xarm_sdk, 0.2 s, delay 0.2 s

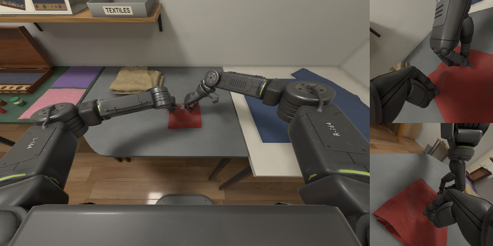R 555 -31 37, 0 0 -100, -8 100 0, 0, tips 12 43 100, 22 41 105, 3 40 105, -11 42 102, -23 44 92. L 556 67 37, 0 0 -100, -100 10 0, 0, tips 11 -39 100, 20 -36 103, 3 -41 105, -11 -42 102, -23 -44 92. Base. Head 0 54. Camera 127 0 527, 58 0 -82, 0 -100 0
right.set_servo_cartesian([554.9, -30.7, 37.3, -179.9, -0.1, -175.5])
right.set_gripper_position(0)
right.move_thumb(12.5, 42.5, 100.0)
right.move_index(22.2, 41.2, 105.3)
right.move_middle(3.5, 39.8, 105.1)
right.move_ring(-10.5, 42.1, 102.5)
right.move_little(-22.8, 43.6, 92.0)
left.set_servo_cartesian([555.6, 66.8, 37.4, -179.9, 0.0, -95.6])
left.set_gripper_position(0)
left.move_thumb(11.4, -39.0, 99.6)
left.move_index(19.9, -36.1, 103.4)
left.move_middle(3.1, -41.3, 104.8)
left.move_ring(-10.8, -42.5, 102.4)
left.move_little(-23.0, -43.6, 91.7)
base.move(0.0, 0.0, 0.0)
head.move(0.1, 54.4)

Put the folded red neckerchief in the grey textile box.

right.set_servo_cartesian([555.0, -30.8, 35.5, -179.8, 0.0, -175.6])
right.move_thumb(7.4, 38.8, 101.0)
right.move_index(21.8, 41.1, 105.3)
right.move_middle(3.1, 40.4, 105.3)
right.move_little(-22.6, 43.9, 92.1)
left.set_servo_cartesian([555.5, 66.7, 35.1, -180.0, 0.0, -95.6])
left.move_thumb(10.3, -31.5, 102.1)
left.move_index(19.0, -39.7, 104.7)
left.move_middle(3.8, -40.1, 104.8)
left.move_little(-23.1, -43.6, 91.7)
base.move(0.2, 0.0, 0.0)
